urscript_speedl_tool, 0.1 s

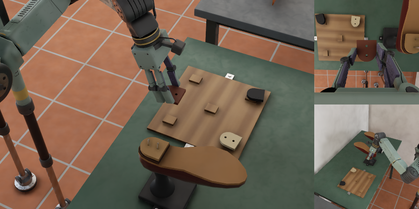R -3 871 833, 30 94 -14, -44 0 -90, 48. Camera 1091, -3 74 67, 100 4 0

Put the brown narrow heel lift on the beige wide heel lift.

speedl(in_tool([0.053, 0.213, -0.042, 0.00, 0.00, 0.00]), a=5)
rq_move(171)
